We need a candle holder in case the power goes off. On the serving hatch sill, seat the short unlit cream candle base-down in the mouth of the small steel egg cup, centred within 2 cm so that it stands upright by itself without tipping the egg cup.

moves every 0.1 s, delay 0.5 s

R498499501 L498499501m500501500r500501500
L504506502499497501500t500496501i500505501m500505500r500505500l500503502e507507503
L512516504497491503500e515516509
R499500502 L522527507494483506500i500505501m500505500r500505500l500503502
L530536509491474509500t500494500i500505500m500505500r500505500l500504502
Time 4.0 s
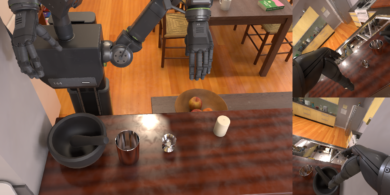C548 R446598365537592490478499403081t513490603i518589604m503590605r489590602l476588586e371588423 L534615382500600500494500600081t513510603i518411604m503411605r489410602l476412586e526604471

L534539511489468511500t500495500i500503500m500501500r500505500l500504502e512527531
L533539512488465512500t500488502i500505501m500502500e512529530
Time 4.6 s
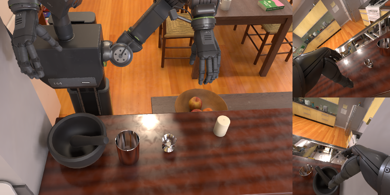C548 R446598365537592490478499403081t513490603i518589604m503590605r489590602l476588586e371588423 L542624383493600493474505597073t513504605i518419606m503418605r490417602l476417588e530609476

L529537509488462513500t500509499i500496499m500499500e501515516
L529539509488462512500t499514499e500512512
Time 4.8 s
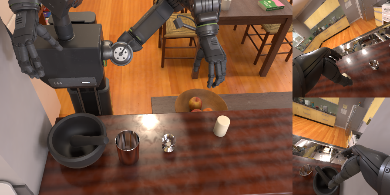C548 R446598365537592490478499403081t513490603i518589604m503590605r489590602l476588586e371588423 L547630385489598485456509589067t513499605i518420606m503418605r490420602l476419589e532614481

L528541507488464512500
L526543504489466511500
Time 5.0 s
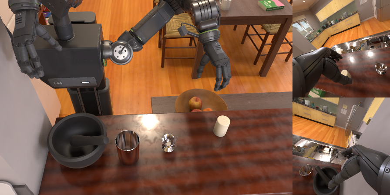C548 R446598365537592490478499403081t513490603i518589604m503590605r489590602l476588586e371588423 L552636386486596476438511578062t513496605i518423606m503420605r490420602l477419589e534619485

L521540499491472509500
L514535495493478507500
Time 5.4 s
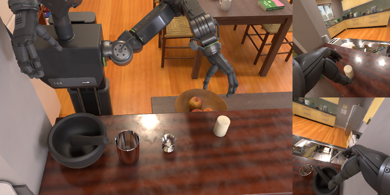C548 R446598365537592490478499403081t513490603i518589604m503590605r489590602l476588586e371588423 L562648387486589457411508545066t513499605i518421605m503420605r490420602l476419589e534624490

hold
L499501501
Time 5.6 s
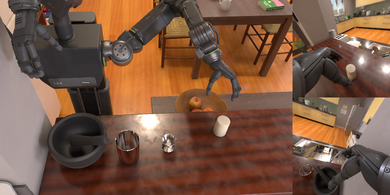C548 R446598365537592490478499403081t513490603i518589604m503590605r489590602l476588586e371589423 L566654388489586450404504527068t513501604i518421605m503420605r490420602l476419589e534625491

hold
hold
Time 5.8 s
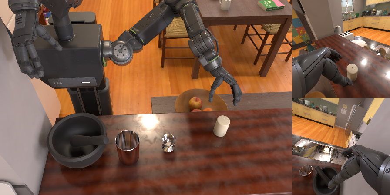C548 R446598365537592490478499403081t513490603i518589604m503590605r489590602l476588586e371589423 L568659387491584446402501518068t513501604i518421605m503420605r490420602l476419589e535625490

hold
hold
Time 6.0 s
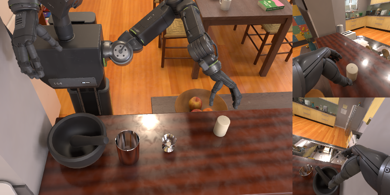C548 R446598365537592490478499403081t513490603i518589604m503590605r489590602l476588586e371589423 L569662386493583444401500512068t513501604i518421605m503420605r490420602l476419589e536625488

hold
L498498502
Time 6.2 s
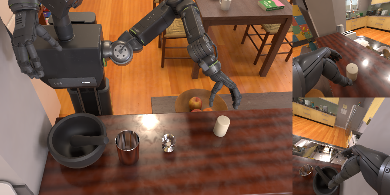C548 R446598365537592490478499403081t513490603i518589604m503590605r489590602l476588586e371589423 L569662386493583444401500512068t513501604i518421605m503420605r490420602l476419589e536625488

hold
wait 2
L499501500t500499500i500501500m500501500l500502501
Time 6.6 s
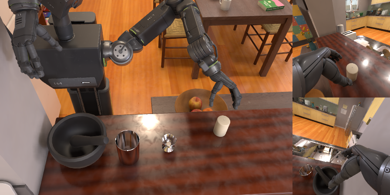C548 R446598365537592490478499403081t513490603i518589604m503590605r489590602l476588586e371589423 L569663386493583444401500512068t513501604i518421605m503420605r490420602l476419589e536625488

L500510495t500497500r500503500
L501520489t500490501i500505501m500503500r500506500l500504502
L501529484t500495500i500505500m500505500r500505500
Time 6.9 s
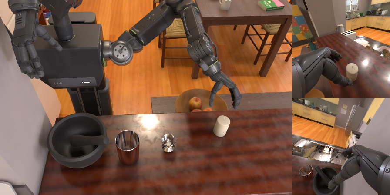C548 R446598365537592490478499403081t513490603i518589604m503590605r489590602l476588586e371589423 L569662386493583444401500512068t513501604i518421605m503420605r490420602l476419589e536625488

L501533481t500496500i500502500m500501500r500505500l500504502
L499531482t500491500i500505500m500503500r500504500l500504501
L498525485t500498500i500502500m500504500
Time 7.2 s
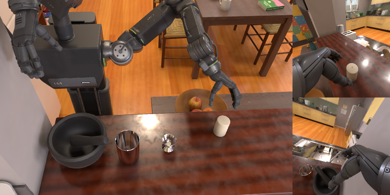C548 R446598365537592490478499403081t513490603i518589604m503590605r489590602l476588586e371589423 L569662386493583444401500512068t513501604i518421605m503420605r490420602l476420589e536625488

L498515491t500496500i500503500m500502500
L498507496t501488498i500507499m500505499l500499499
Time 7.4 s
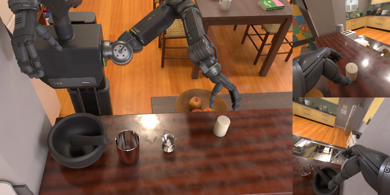C548 R446598365537592490478499403081t513490603i518589604m503590605r489590602l476588586e371589423 L569664385493583444401500512065t513499604i518422605m503421605r490421602l476421590e537625487

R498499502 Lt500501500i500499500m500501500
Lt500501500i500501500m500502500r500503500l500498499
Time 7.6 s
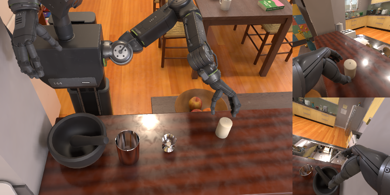C548 R446598365537592490478499403081t513490603i518589604m503590605r489590602l476588586e371589423 L570670381493583444401500512057t513494605i518426606m503424605r490425602l476423591e540627484

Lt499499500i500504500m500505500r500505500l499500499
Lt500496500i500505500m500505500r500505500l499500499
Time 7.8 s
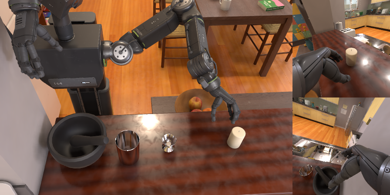C548 R446598365537592490478499403081t513490603i518589604m503590605r489590602l476588586e371589423 L570675378493583445401500512050t513489605i518428606m503425605r490428602l477428592e542629481

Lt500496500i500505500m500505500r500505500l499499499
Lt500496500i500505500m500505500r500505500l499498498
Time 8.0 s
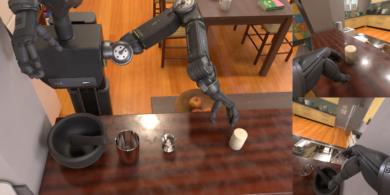C548 R446598365537592490478499403081t513490603i518589604m503590605r489590602l476588586e371589423 L570677377493583444401500512047t513488605i518430605m503427605r490428602l477429593e543630480

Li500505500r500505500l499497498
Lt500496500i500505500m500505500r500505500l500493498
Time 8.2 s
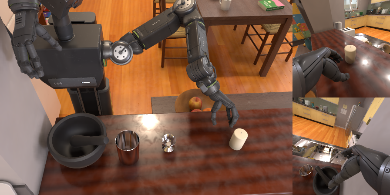C548 R446598365537592490478499403081t513490603i518589604m503590605r489590602l476588586e371589423 L569677377493583444401500512046t513487605i518430606m503428605r490429602l478430593e543630479

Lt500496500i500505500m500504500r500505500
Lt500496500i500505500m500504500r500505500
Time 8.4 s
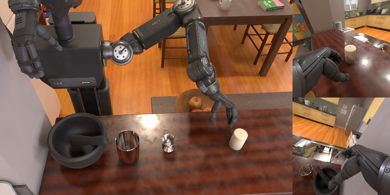C548 R446598365537592490478499403081t513490603i518589604m503590605r489590602l476588586e371589423 L570677377493583444401500512040t513485604i518434605m504432605r490433602l478432593e543630479

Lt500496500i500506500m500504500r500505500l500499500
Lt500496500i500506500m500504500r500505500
